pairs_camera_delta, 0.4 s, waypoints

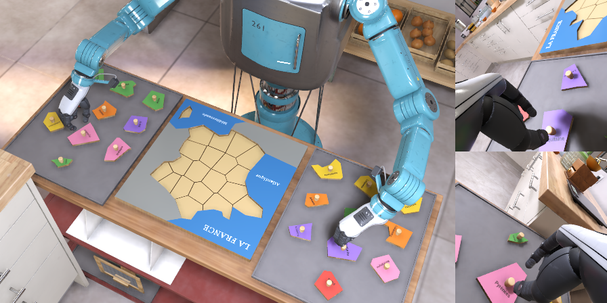R -438 -84 1533, -2 58 81, -69 58 -43, 14, tips 15 26 125, 15 67 125, 6 43 74. L 304 222 1326, -1 58 82, 88 -38 29, 14, tips 16 -26 124, 15 -67 125, 6 -43 74. Base. Camera 1281, 1 -58 -81

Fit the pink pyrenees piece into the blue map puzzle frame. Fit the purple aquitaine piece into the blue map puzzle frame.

R: position x=+1 y=+15 z=+22 rotation rx=-0.4 ry=+0.4 rz=-0.3 grip=-3 thumb thumb_x=+0 thumb_y=+4 thumb_z=+0 index index_x=+0 index_y=-2 index_z=+0 middle middle_x=+0 middle_y=+0 middle_z=+0 | L: position x=-1 y=+16 z=+20 rotation rx=-0.4 ry=+0.0 rz=+0.0 grip=-2 thumb thumb_x=-1 thumb_y=-2 thumb_z=+0 index index_x=+0 index_y=+3 index_z=+0 middle middle_x=+0 middle_y=-1 middle_z=+0
